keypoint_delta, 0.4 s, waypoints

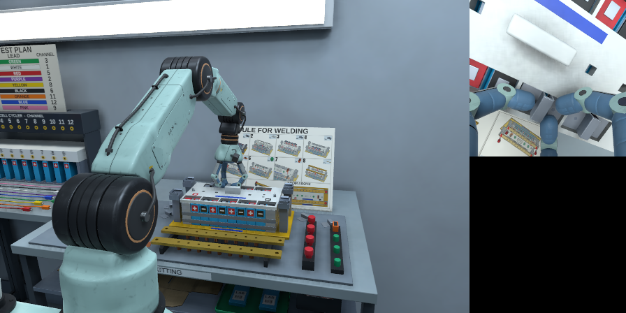R -40 425 1074, -9 98 -15, -96 -5 26, 20, tips 0 -23 132, 14 9 131, -11 8 130. Base. Camera 526, -1 28 96, 100 3 0

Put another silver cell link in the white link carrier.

R489480504514500496484499504t500497500i507503501m487506503 B499500500
